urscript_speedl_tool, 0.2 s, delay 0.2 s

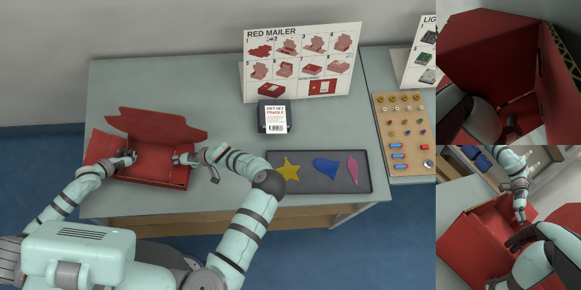R -113 1341 439, -23 97 6, -96 -24 15, 53, tips 13 7 105, 18 73 106, 4 72 106. L -317 1350 507, 5 47 88, -100 -1 7, 0, tips 15 -30 91, 16 -41 92, 5 -38 52. Base. Camera 1395, 1 93 36, 100 -1 0

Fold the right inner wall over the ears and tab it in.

speedl(in_tool([-0.023, -0.016, 0.040, 0.19, -0.64, -0.14]), a=5) # right
rq_move(123) # right
set_thumb([0.001, 0.025, -0.005]) # right
set_index([0.000, -0.020, 0.000]) # right
set_middle([-0.006, -0.012, -0.006]) # right
speedl(in_tool([0.000, 0.000, 0.000, 0.00, 0.00, 0.00]), a=5) # left
rq_move(253) # left
set_thumb([0.000, 0.000, 0.000]) # left
set_index([0.000, 0.000, 0.000]) # left
set_middle([0.000, 0.000, 0.000]) # left
set_base([0.000, 0.000, 0.00])
